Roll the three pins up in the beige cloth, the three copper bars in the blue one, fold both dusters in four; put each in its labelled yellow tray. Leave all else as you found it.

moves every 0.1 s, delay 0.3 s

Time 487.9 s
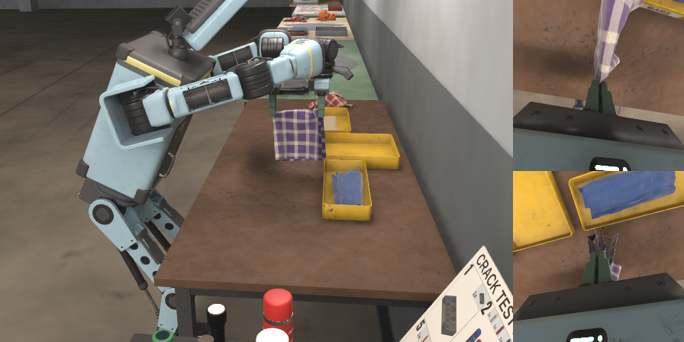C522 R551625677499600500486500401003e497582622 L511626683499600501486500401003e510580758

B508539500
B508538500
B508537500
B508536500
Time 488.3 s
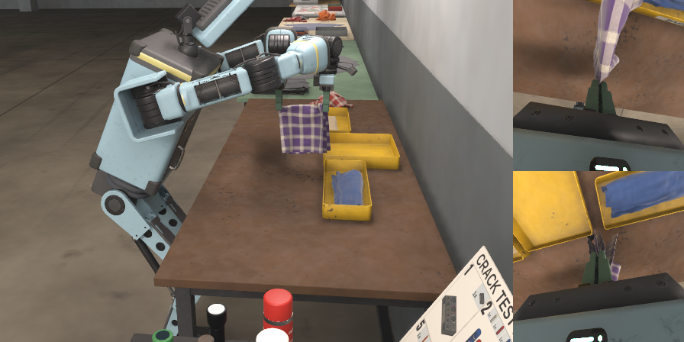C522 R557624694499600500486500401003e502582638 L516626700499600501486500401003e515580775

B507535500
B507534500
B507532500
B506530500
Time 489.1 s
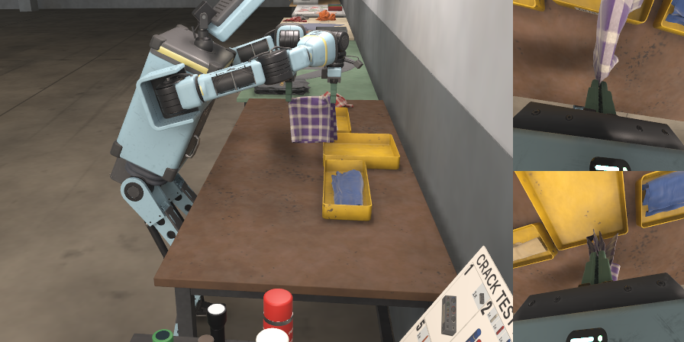C522 R566625723499600500486500401003e512582668 L526626729499600501486500401003e525580804

B504520500
B504518500
B504516500
B503514500
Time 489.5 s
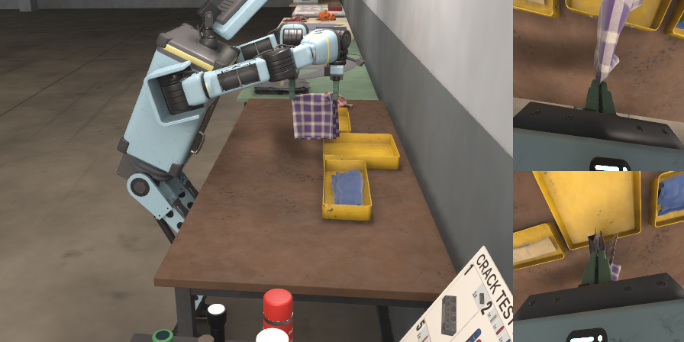C522 R570625733499600500486500401003e516582678 L530626739499600501486500401003e529580815

B502511500
B502508500
B501506500
B501504500
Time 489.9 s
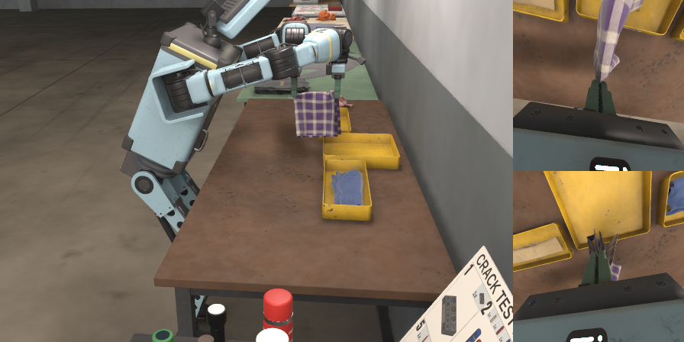C522 R572625740499600500486500401003e518582685 L532626746499600501486500401003e531580822

hold
hold
hold
hold
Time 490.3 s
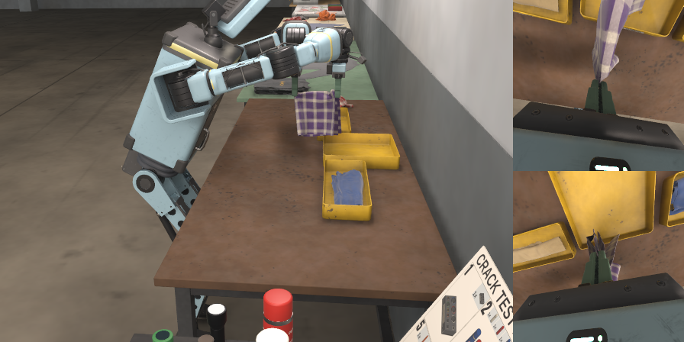C522 R573625742499600500486500401003e519582688 L533626748499600501486500401003e532580825

hold
hold
hold
hold
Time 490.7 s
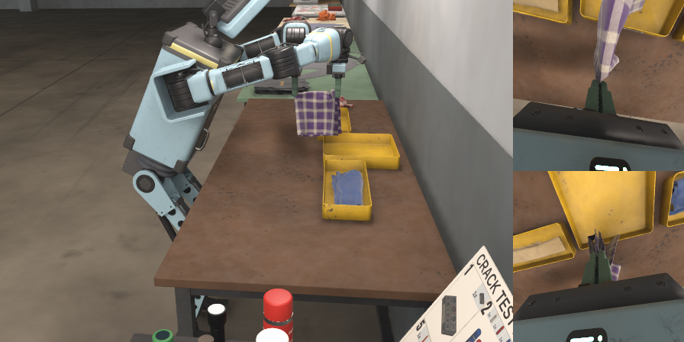C522 R573625741499600500486500401003e519582688 L533626747499600501486501401003e532580825

hold
hold
hold
L500500500
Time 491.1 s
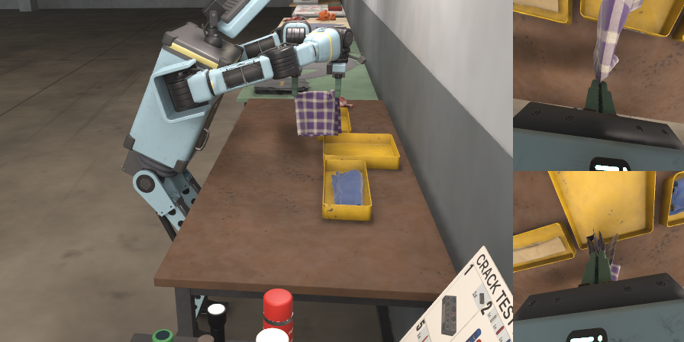C522 R573625742499600500486500401003e519582688 L533626748499600501486500401003e532580825

hold
hold
hold
hold
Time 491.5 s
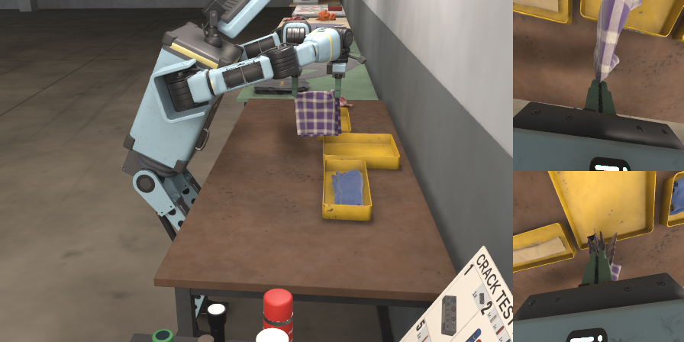C522 R573625742499600500486500401003e519582688 L533626748499600501486500401003e532580825

hold
hold
hold
hold
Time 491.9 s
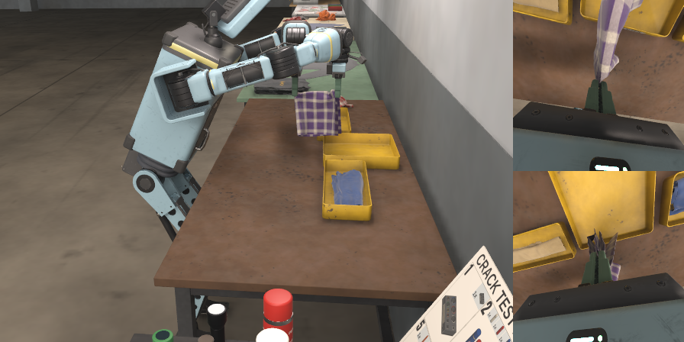C522 R573625742499600500486500401003e519582688 L533626748499600501486500401003e532580825

hold
R501500497500503500500 L502500501500503500500
R502499494501507500500 L505499503501507500500
R503499490501511499500 L509499504501511499500
R503498488501514499500 L511499504501514499500
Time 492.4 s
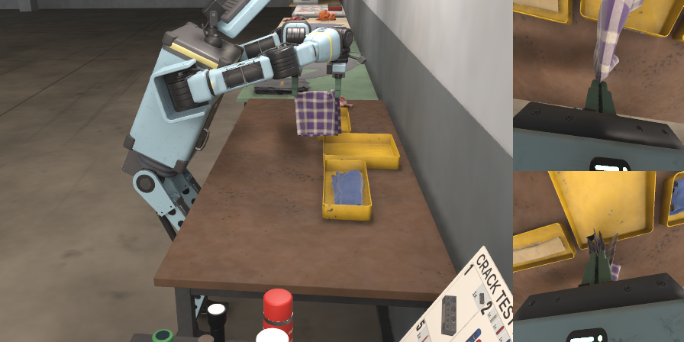C522 R573625741499600500486500401003e519582688 L533626748499600501486500401003e532580825

R503498487502515499500 L512498505502515499500
R503498487502515499500 L513498506502515499500
R503499487502515499500 L513498505502515499500
R504499487501515499500 L514498505502515499500
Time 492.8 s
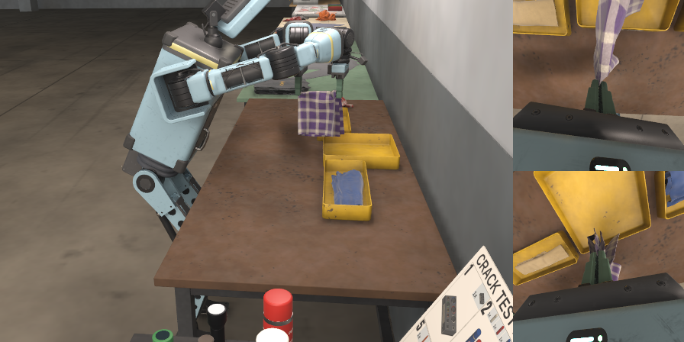C522 R574624738501600502471502404003e519582684 L536625749500600502471502404003e532582825

R504499487501515500500 L514498504502515498500
R504499487502515499500 L515499504501515498500
R504499487502515498500 L516500503502515498500
R504499487502515498500 L517500503502515498500
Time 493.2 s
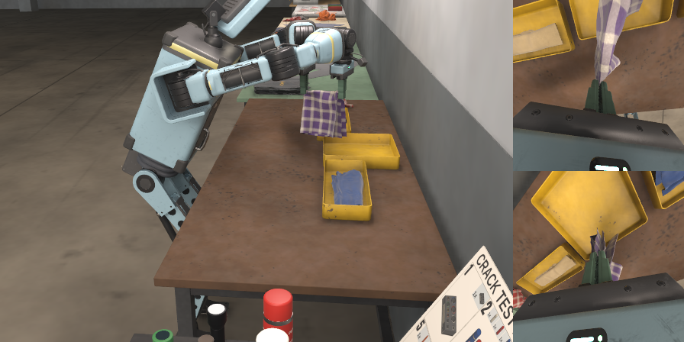C522 R576623731503600504448505415003e518582678 L543624752502600505448505415003e532583825

R504499487502515498500 L518499502502515497500e500499499
R504500488502515497500 L519499502502515497500e499496499
R504500489502515497500 L520499501502515497500
R504500488502515497500 L521500500502515497500
